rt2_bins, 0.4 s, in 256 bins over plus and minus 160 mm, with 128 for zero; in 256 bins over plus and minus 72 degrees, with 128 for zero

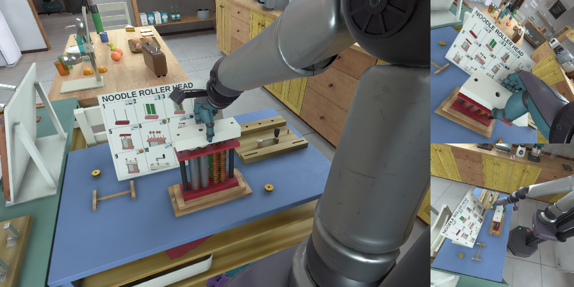R 495 82 250, 6 2 -100, 100 3 6, 52, tips 16 12 125, 21 80 126, 4 80 125, -12 80 122, -27 94 108. Base. Camera -56 237 645, 75 -25 -61, -33 -94 -3

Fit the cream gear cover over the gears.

0 128 128 121 128 128 128 154 128 128 128 128 128 128 128 128 128 128 128 128 128 128 128 128 128 128
